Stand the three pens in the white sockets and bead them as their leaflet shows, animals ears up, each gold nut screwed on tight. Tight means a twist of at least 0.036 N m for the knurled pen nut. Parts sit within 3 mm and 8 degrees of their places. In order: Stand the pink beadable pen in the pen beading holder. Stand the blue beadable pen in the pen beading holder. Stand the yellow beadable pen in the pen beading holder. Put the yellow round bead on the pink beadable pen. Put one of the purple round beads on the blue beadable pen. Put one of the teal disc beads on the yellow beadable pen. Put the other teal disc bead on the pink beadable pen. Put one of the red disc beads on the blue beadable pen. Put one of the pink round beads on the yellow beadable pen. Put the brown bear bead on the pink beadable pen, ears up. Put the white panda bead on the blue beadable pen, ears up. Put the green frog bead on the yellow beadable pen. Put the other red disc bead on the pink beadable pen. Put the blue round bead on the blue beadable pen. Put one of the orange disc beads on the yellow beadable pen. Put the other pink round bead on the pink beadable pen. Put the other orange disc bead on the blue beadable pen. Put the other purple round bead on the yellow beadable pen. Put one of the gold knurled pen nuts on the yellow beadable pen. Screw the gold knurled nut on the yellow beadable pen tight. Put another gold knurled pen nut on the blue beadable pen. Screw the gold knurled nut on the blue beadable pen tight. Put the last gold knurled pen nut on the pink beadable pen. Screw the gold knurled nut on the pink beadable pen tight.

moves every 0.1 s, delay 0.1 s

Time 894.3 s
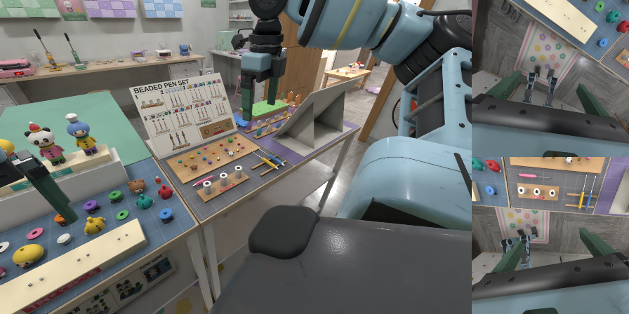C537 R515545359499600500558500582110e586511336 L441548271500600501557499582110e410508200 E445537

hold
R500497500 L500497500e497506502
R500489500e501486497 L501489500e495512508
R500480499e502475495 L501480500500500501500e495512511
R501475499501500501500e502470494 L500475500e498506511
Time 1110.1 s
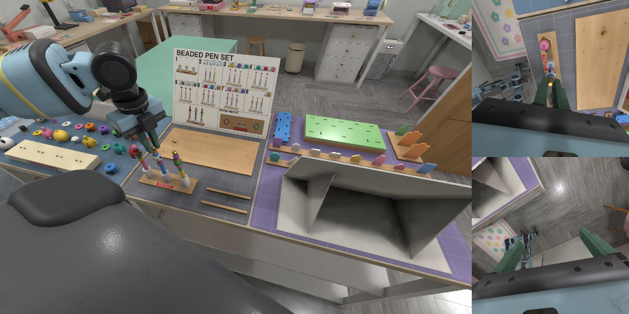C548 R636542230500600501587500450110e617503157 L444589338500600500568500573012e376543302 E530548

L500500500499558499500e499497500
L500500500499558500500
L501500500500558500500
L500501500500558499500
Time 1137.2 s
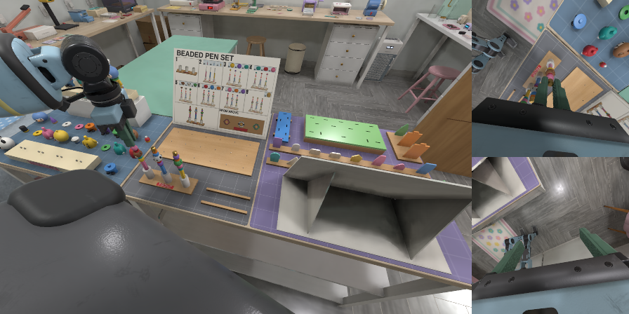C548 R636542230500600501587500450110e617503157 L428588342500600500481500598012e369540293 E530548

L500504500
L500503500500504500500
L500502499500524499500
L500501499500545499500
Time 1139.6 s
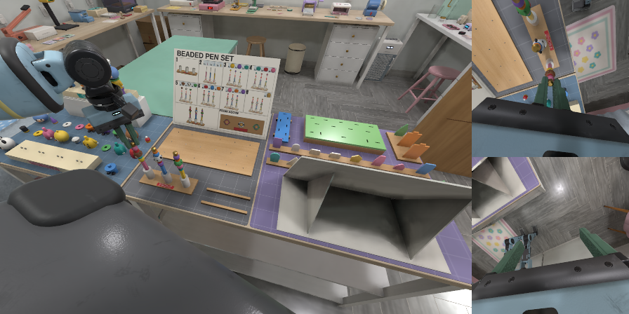C548 R636542230500600501587500450110e618504157 L428590342500600500418500442012e369540293 E530548

L500500500500558499500
L500500500500558500500
L500500500500556500500
L500500500499538499500
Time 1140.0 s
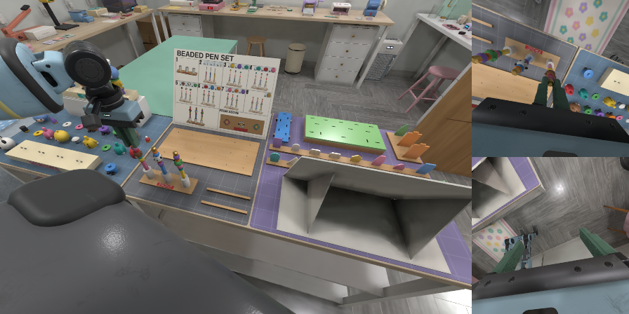C548 R636542230500600501587500450110e618504157 L428590342500600500403500524012e369540293 E530548

L500500500499516499500
hold
hold
L500500500500500500507
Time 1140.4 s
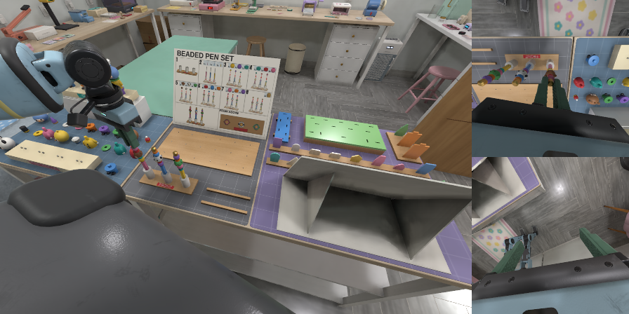C548 R636542230500600501587500450110e618504157 L428590342501600500412501547012e369540293 E530548

hold
L500500500500498500500
L500500500500481501500
L500500500501458501500
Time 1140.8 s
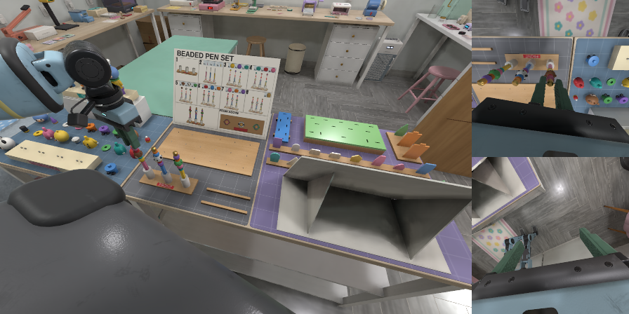C548 R636542230500600501587500450110e618504157 L428590342500600500410501543019e369540293 E530548

L500500500501446501500
L500500500500443500500
L500500500500442500500
L500500500500442501500
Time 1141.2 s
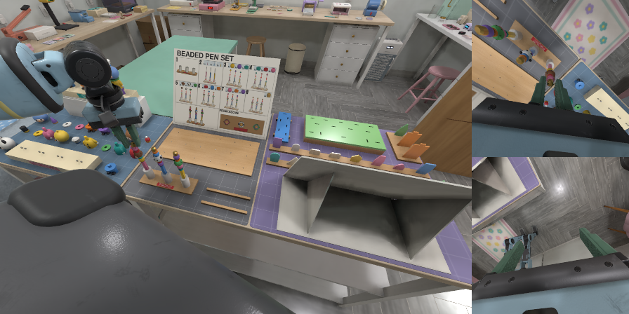C548 R636542230500600501587500450110e618504157 L428590342501600500406500467019e369539293 E530548

L500500500500442501500
L500500500500442501500
L500500500500442501500
L500500499500442501500
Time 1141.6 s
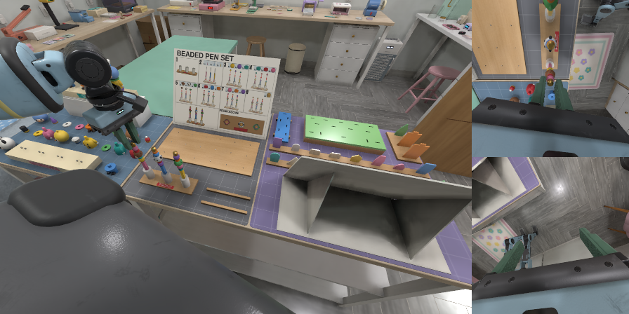C548 R636542230500600501587500450110e618504157 L428590342500600500464500407019e369539293 E530548

L500500499501442501500
Re500500500 L500500500501443500500e500503499
L500500500500443500500
L500499501500440500500
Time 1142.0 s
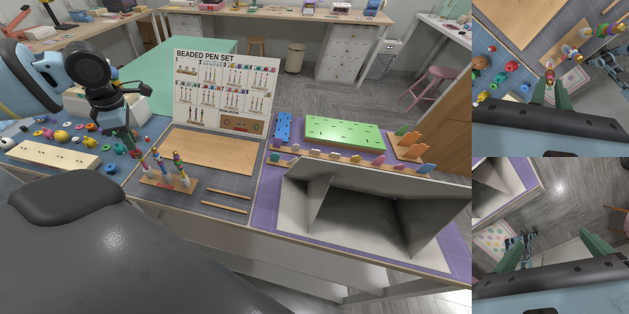C548 R636542230500600501587500450110e618504157 L428590342500600500544500410019e369539292 E530548

L500500500500441501500
L500500500500442501500
L500500500500442501500
L500500500500442500500
